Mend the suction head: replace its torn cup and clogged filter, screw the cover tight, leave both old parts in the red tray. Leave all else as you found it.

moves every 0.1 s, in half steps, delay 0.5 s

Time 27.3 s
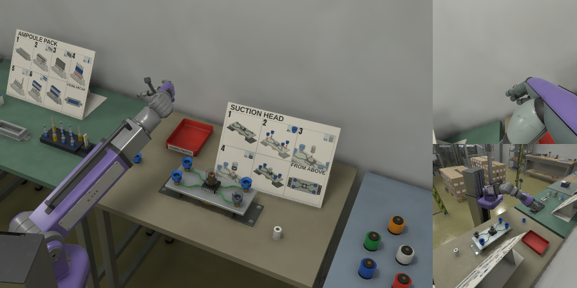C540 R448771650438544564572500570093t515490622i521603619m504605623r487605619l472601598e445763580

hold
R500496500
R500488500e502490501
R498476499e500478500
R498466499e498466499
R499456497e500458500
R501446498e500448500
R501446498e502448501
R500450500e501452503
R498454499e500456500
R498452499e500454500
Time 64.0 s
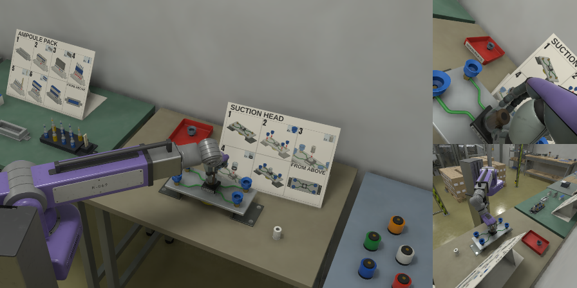C540 R504816584502600499512500599037t513521622i524573623m505573623r492529565l483531557e477764547

R496498498499412502500
R496498498499454502500
hold
Rt505529490
hold
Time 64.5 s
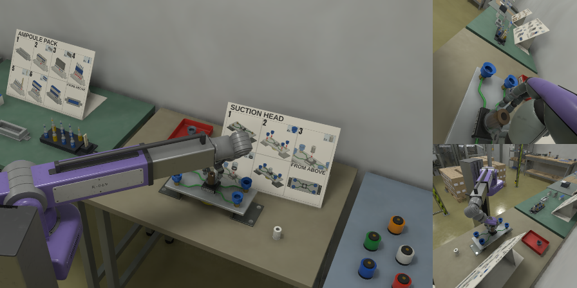C540 R504816584501600501430500571037t514521622i524573623m505573623r492529564l483531557e502764557

Rt504523494i498487498m500489497
Rt501508499i499495500m500496499r500500499
Rt500499500i500501500m500501500r500500499
Rr499500500
Rt501500500m500501500r499500500
Rt501500500i500501500r500500499
Rt501498500i500503500m500502500r500500499
Rt501496500i500505500m501505500r500500503l500500503
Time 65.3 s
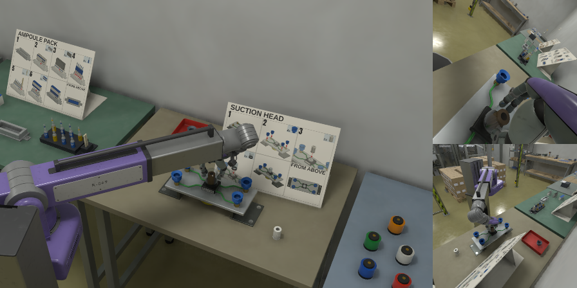C540 R504815584500600501407500537039t514519622i523574623m505573623r492529564l483531557e508765566

Rt501497500i500503500r500501506l500500505
Rt501499500i500501500m501502500l500501510
R500498500500508500500t500501500l500501506
R500498500498544499500r499501503l500500503
R498498499500584500500t500501500r499501503l500500502
R496498498501606498500l500501502
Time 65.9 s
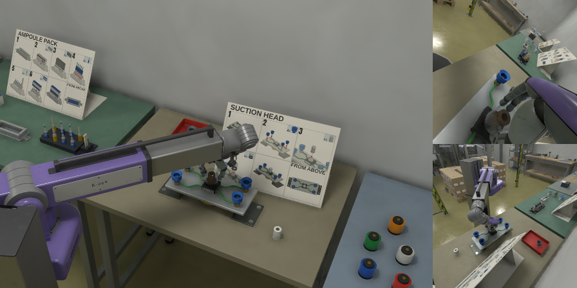C540 R503816584500600501407500538046t514516622i524577623m505577623r492528566l483531557e508765566

R496498498501612498500r500501503l500502504
R498498499501614498500r500501503l500501502
R497498501503614499500l500501502
R497498501503614499500
R498498499501612498500r500500501l500500503
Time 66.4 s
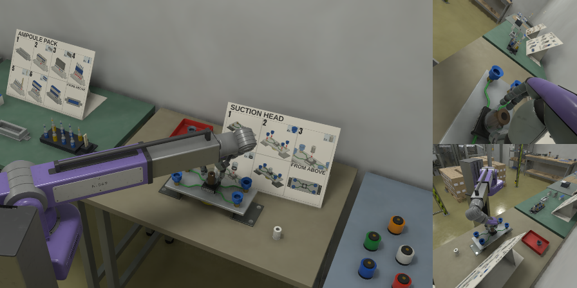C540 R504816584500600500422500563048t515516622i524579623m506579623r492530573l482531565e504765560

R498498499499612497500
R498498499499614497500l500500501
R497498501500612496500l500500501
R496498503500614496500
R498498504500612496500
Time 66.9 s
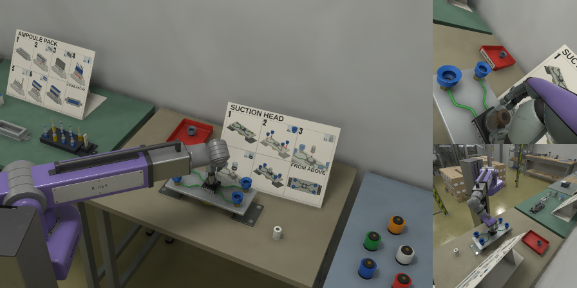C540 R504816584499600499511501599048t515516622i524579623m506579623r491531577l482533568e481765547

R501498503499612497500
R502498501498612499500
R500498500496614498500
R500498500496614498500
R500498500498612499500l501500500
